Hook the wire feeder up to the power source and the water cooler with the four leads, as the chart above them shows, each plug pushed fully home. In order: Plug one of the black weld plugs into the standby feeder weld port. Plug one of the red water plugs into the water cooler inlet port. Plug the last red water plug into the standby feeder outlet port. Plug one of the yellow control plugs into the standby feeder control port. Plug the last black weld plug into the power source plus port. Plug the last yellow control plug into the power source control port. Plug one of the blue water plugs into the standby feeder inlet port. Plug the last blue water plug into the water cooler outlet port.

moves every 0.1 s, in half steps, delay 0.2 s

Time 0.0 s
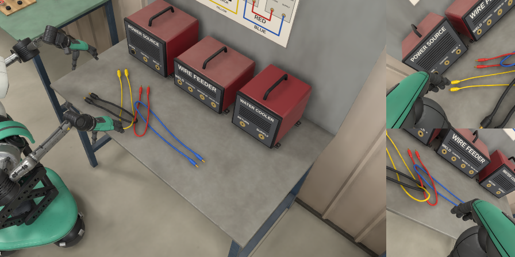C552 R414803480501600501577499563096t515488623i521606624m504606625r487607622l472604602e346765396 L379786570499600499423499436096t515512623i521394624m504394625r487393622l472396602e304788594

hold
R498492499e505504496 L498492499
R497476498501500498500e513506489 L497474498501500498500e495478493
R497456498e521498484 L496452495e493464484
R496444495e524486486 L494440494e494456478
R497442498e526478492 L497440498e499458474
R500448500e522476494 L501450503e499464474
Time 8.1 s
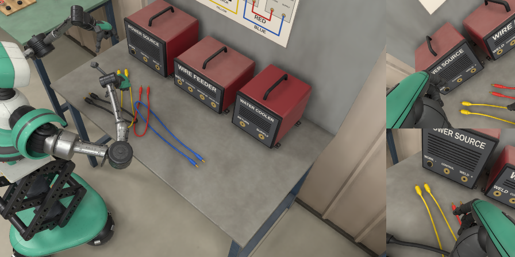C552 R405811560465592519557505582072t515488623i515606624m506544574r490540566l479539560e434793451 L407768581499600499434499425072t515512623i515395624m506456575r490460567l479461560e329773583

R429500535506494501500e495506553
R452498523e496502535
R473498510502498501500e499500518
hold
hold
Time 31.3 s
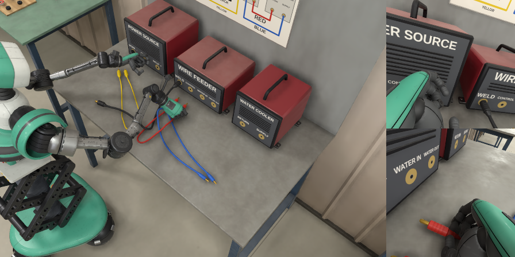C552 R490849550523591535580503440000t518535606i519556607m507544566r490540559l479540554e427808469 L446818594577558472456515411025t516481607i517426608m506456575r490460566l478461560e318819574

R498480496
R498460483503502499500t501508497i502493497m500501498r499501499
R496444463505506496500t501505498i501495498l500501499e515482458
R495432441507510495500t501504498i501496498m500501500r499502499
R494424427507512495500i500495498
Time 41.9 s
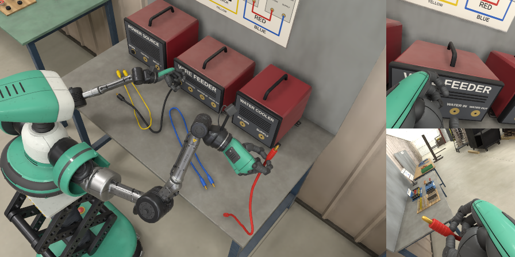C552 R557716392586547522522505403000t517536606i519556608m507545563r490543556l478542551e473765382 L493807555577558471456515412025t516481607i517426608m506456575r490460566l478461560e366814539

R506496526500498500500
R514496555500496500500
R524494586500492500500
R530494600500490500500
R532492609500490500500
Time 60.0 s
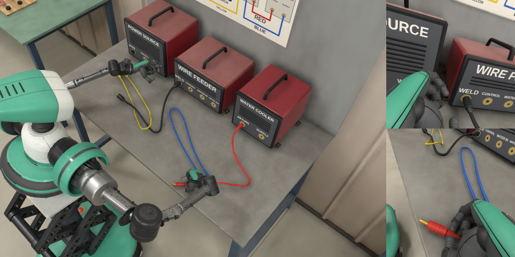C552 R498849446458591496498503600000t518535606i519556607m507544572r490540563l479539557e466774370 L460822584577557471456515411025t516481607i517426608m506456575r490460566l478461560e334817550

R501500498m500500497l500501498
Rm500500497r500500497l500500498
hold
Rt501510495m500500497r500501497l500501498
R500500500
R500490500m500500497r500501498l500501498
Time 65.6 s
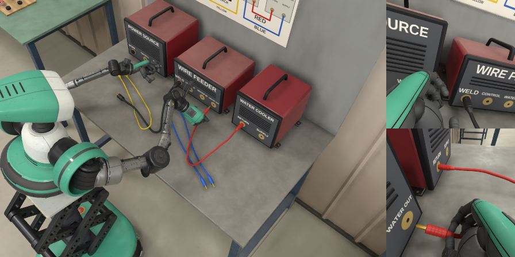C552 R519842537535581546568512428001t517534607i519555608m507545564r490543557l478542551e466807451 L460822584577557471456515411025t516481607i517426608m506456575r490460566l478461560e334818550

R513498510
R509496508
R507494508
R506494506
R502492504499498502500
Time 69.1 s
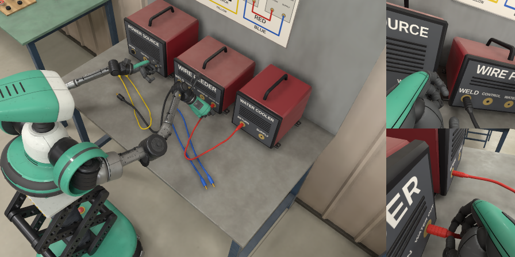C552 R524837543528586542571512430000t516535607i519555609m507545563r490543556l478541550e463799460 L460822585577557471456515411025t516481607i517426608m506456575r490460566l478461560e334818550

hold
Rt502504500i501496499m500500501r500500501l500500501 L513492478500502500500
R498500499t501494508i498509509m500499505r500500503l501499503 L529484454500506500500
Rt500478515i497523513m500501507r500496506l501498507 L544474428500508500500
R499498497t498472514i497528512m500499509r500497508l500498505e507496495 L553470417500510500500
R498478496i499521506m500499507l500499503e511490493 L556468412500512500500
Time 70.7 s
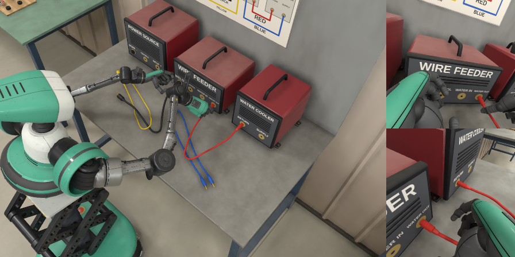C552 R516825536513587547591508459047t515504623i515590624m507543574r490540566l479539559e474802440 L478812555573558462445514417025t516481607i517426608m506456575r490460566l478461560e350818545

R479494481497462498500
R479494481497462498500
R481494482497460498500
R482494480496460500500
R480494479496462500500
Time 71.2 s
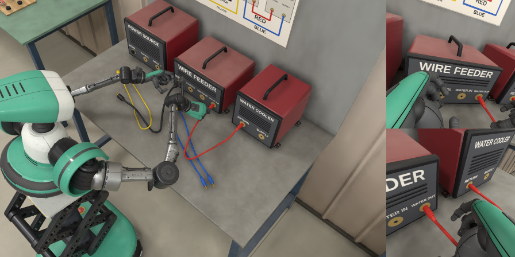C552 R511824531500589546600504492047t515504623i515590624m507543574r490540566l479539559e477801426 L478812556573557462445514417025t516481607i517426608m506456575r490460566l478461560e350818545

R480494479497462498500
R481494482497464498500
R485494486498470499500
R488494489498478499500e504488477
hold
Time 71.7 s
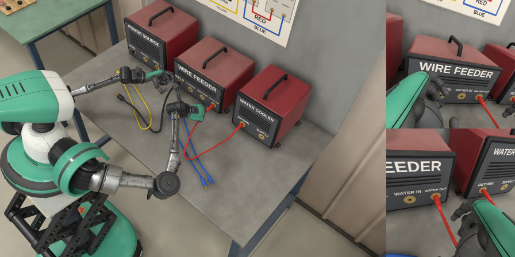C552 R505823525486590540596503527047t515504623i515590624m507543574r490540566l479539559e479800416 L478812555573557462445515417025t516481607i517426608m506456575r490460566l478461560e350818545

R498498496500496500500
hold
hold
hold
hold
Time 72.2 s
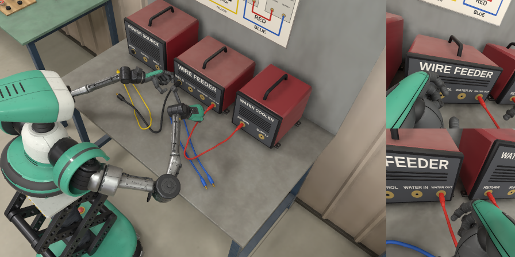C552 R504823524484591539595503532047t515504623i515590624m507543574r490540566l479539559e479799414 L478812556573557462445515417025t516481607i517426608m506456575r490460566l478461560e350818545

hold
hold
L501500498
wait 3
B500502500
B500509502
L497498501 B501520504
R495498504 B501531506
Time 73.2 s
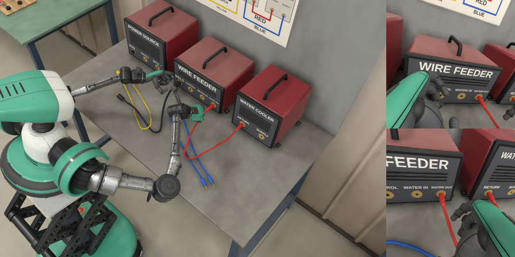C552 R504823525484590539595503532047t515504623i515590624m507543574r490540566l479539559e478799415 L478812555572558462445515417025t516481607i517426608m506456575r490460566l478461560e349818546

B501541508
B501550510
B501557512
B501563513
B501568514
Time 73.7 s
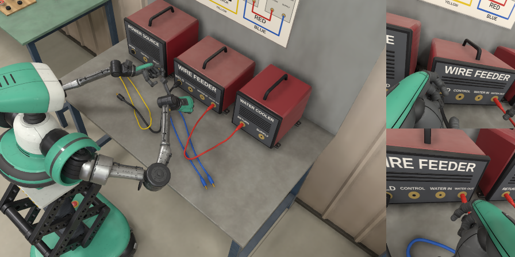C552 R484823545483590539593503535047t515504623i515590624m507543574r490540566l479539559e463799434 L458812575574558465448515416025t516481607i517426608m506456575r490460566l478461560e330818561

B502571514
B502571515
B502570514
B501568514
B501563513
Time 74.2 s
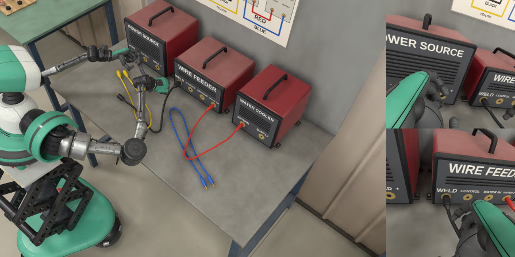C552 R456823572481591538592503540047t515504623i515590624m507543574r490540566l479539559e437799463 L428812601575557468452514413025t516481607i517426608m506456575r490460566l478461560e298818583

B501557512
B501549510
B501541508
B501530506
B501519504
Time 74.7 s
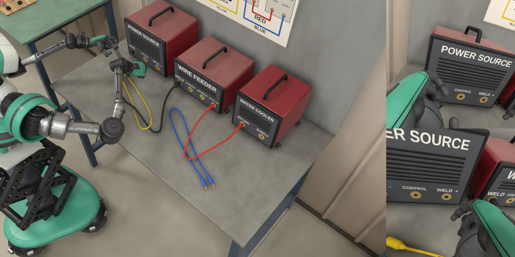C552 R427822598480591537590502544047t515504623i515590624m507543574r490540566l479539559e416799485 L398812625577557471456514411025t516481607i517426608m506456575r490460566l478461560e272818599

B500508502
hold
hold
hold
hold
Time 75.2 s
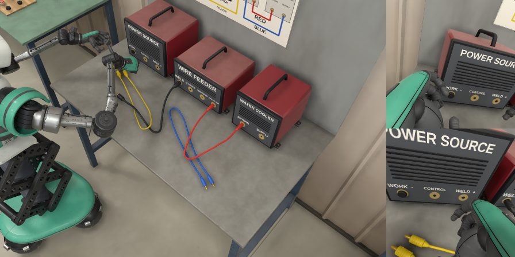C552 R422823601479591537590503544047t515504623i515590624m507543574r490540566l479539559e412799489 L393812629577558472457515411025t516481607i517426608m506456575r490460566l478461560e267818602

hold
hold
hold
hold
hold
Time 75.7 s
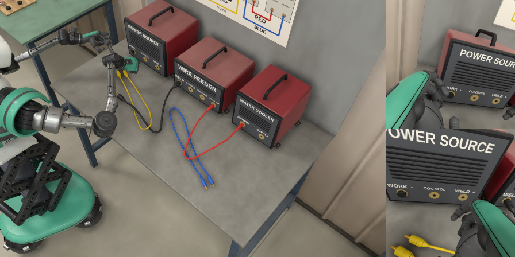C552 R422823601479591537590503544047t515504623i515590624m507543574r490540566l479539559e412799489 L393812629577558472457515411025t516481607i517426608m506456575r490460566l478461560e267818602

hold
R502520497
R503540495
R504550493
R503544495500502500500
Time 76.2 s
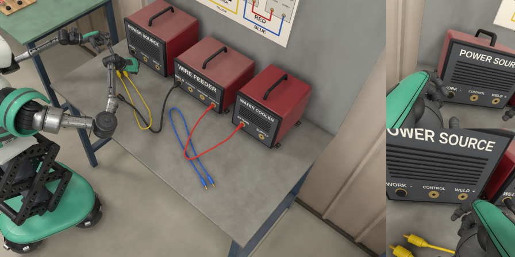C552 R423826601479591537590503544047t515504623i515590624m507543574r490540566l479539559e412800488 L393812629577557472457515411025t516481607i517426608m506456575r490460566l478461560e268818602

R501528494
hold
hold
hold
hold
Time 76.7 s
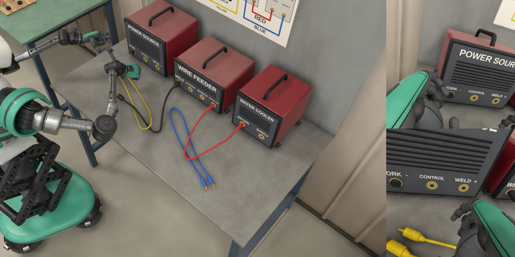C552 R423833600479591537590503543047t515504623i515590624m507543574r490540566l479539559e411802486 L393812629577557472457515411025t516481607i517426608m506456575r490460566l478461560e268818602

hold
R499500502
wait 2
R500498500
hold
R498500503
R498510520501498498500
R498520536502498497500
R498532547503498495500
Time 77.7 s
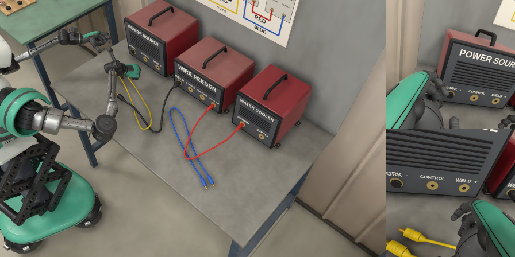C552 R423833601479591537590503544047t515504623i515590624m507543574r490540566l479539559e411803488 L393812629577558472457515411025t516481607i517426608m506456575r490460566l478461560e268818602

R500536548504498493500
R500538532
R499534513
R505524503
R511514504
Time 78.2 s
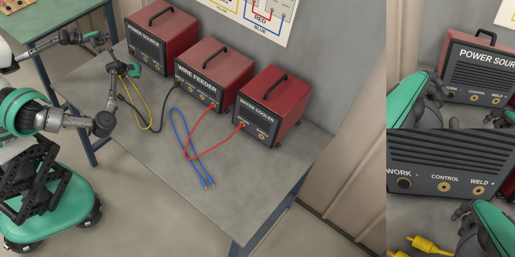C552 R423842611482591538589498545047t515504623i515590624m507543574r490540566l479539559e408807495 L393812629577558472457514411025t516481607i517426608m506456575r490460566l478461560e268818602

R518506508
R519500511
R520498509
R518498508
R512498507
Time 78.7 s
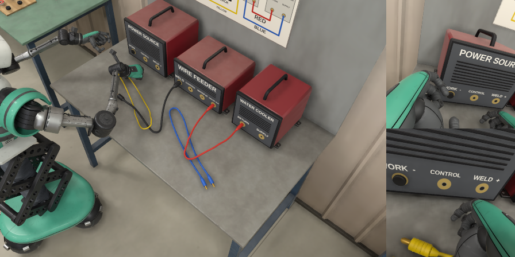C552 R426844613482591539589498545047t515504623i515590624m507543574r490540566l479539559e407807497 L393812629577558472457515411025t516481607i517426608m506456575r490460566l478461560e268818602

R505498503
hold
hold
hold
hold
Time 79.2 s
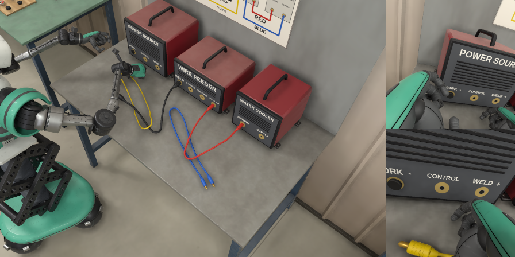C552 R429844614482591539589498545048t515504623i515590624m507543574r490540566l479539559e407807498 L393812629577557472457514411025t516481607i517426608m506456575r490460566l478461560e268818602

R486506496t500504496i500494492e503496495
R475512495t500509489i500489483
R471514497t501511485i501490485
R474514501t501511488i501491492
R476510505t501511493i501490498
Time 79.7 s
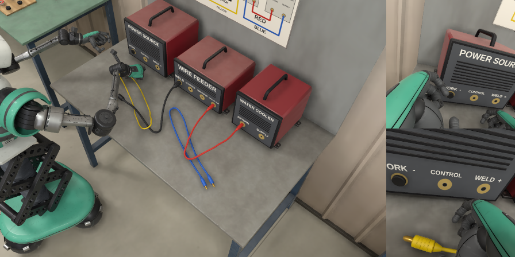C552 R425846613482591539589498545033t516513613i516578609m507543574r490540566l479539559e407807497 L393812629577557472457515411025t516481607i517426608m506456575r490460566l478461560e268818602

R482510503t501509498i501495500
R488506500t500503499i500496500
R492504498i500498500
R494506499497500505500t500499500
R497510498495500509500t500502500
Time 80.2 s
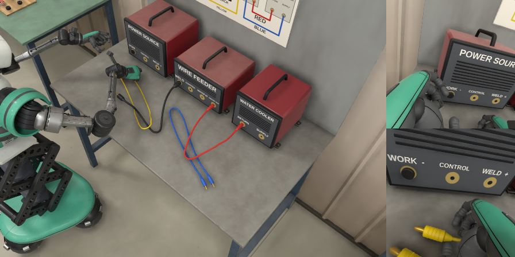C552 R421848614482591539589498545018t517523606i517569608m507543574r490540566l479539559e406809498 L393812629577557472457514411025t516481607i517426608m506456575r490460566l478461560e268818602

Ri500497499m500500499r500500499
R500506500t500505499i501493498m500500497r500500497l500500498
R500506500499500502500t501507497i502491497l501500497
Rt501506498i501494498m500500497r500500497
Rt500503500i500498500m500500497r500500497l501501498
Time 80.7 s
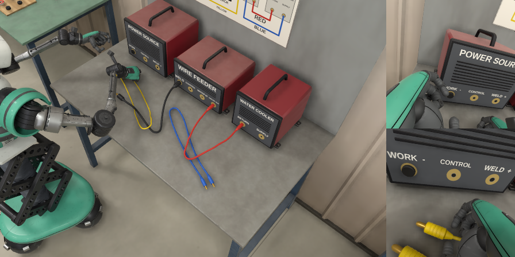C552 R420849613479591537589503545010t517528605i518562605m507543572r490540564l479539557e406809499 L393812629577557472457515411025t516481607i517426608m506456575r490460566l478461560e268818602

Rt500500501i500500502m500500497r500500497l500500498
Rm500500497r500500497l500500498
Rt500499501r500501498l500501498
Rr500502500l500501500
Rt500501500i500499501m500500502r500501501l500500501
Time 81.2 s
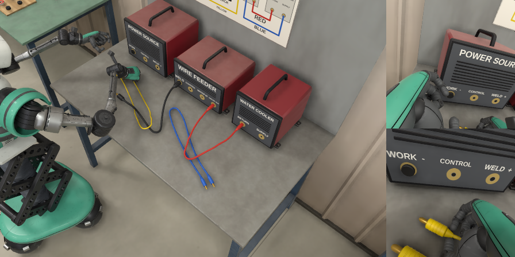C552 R420849613478590537589503545006t518530605i519559606m507543567r490540559l479540554e406809498 L393812629577557472457515411025t516481607i517426608m506456575r490460566l478461560e268818602

R500504500t500504499i500497500m500501501
R500506500t501508498i501493498m500501499r499501499l500500499
Rt501508498i501493498m500500497r499501497l500501498
Rt501507498i501494498m500500497
Rt500507498m500500497r500501497l500501498
Ri501494498m500501498
